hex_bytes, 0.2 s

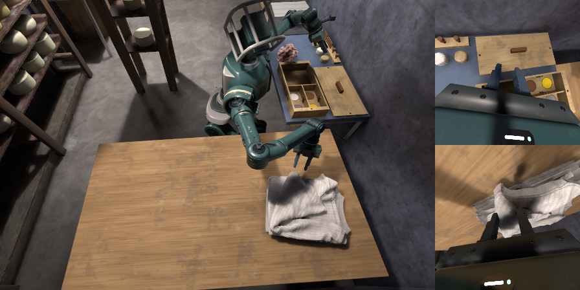R 366 948 458, -15 86 -49, 94 -3 -33, 38. L 565 764 1073, 63 76 -18, -28 0 -96, 26. Base. Camera 1060, -2 85 52, 100 3 0

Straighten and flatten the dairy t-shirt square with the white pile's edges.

8487F58187DD6CE795A85800800800800800800C28800800800
